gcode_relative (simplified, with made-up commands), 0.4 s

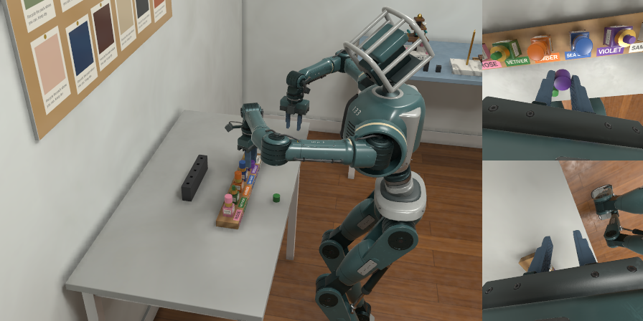R 364 -263 134, 0 0 -100, -98 21 0, 35. L 479 41 132, -1 0 -100, -34 -94 0, 26. Base. Camera 141 1683 1208, 19 -82 -54, -98 -22 0

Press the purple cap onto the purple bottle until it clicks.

T1 G91 G1 X-2.7 Y-3.0 Z-0.5
T2 G91 G1 X33.2 Y-90.8 Z9.1 A0.0 B0.0 C0.0 S0.0
